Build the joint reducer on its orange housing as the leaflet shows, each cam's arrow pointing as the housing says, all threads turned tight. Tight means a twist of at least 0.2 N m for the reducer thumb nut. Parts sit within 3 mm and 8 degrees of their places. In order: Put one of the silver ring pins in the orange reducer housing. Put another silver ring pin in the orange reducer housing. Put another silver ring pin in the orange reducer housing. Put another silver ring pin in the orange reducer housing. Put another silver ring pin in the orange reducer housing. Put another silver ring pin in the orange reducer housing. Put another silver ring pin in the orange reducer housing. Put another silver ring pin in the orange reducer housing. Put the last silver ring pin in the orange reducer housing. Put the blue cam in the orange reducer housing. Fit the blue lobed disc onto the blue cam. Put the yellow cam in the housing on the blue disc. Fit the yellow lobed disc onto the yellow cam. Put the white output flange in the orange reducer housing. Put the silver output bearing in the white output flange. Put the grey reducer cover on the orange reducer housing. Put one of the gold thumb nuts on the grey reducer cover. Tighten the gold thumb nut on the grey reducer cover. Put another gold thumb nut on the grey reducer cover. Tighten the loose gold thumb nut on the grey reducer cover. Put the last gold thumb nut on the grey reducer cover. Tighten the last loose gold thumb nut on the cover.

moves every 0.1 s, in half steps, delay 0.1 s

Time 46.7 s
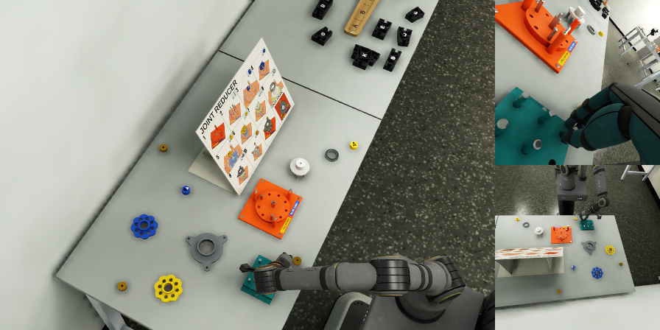C559 R541890388500600500561500579002t512532605i518547606m504546606e595804355

R501492502i500500499
R501478502
R501458502m500499500
R501436502
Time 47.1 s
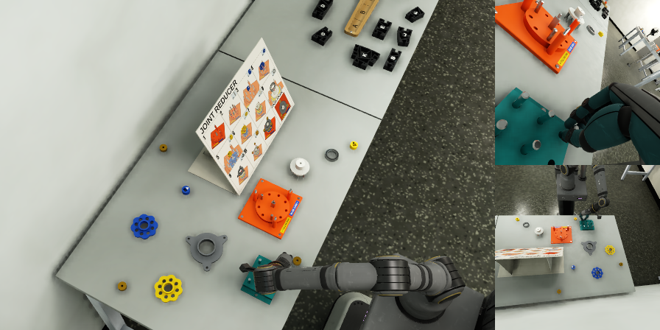C559 R541889388500600500561500579001t513533604i518546605m504547605e595804355

R499418507
R496400518500496500500t500502500
R489406544500490500500
R479430582500482500500
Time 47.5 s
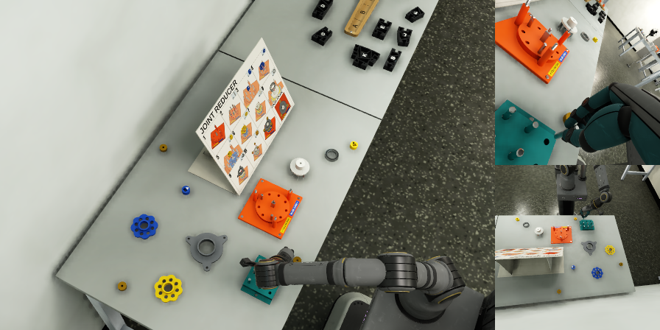C559 R541880388500600500561500579001t513533604i518547605m504547606e599800357

R469460616500476500500
R465482639500472500500
R463494649500470500500
R462498651500468500500
